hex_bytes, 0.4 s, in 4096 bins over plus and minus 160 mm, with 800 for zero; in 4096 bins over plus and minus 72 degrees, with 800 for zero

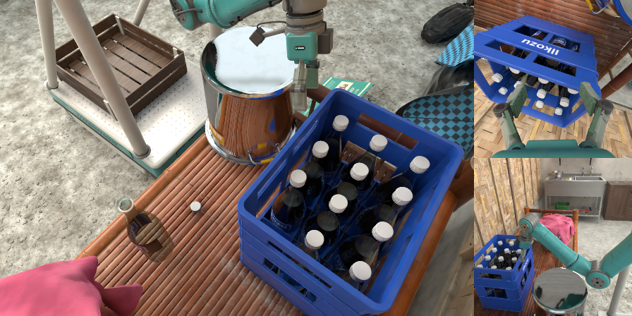R 130 472 442, 13 92 -36, 40 29 87, 85. Camera 867, -2 85 53, 100 2 0

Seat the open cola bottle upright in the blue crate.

AAA5697FF861760CAE23A
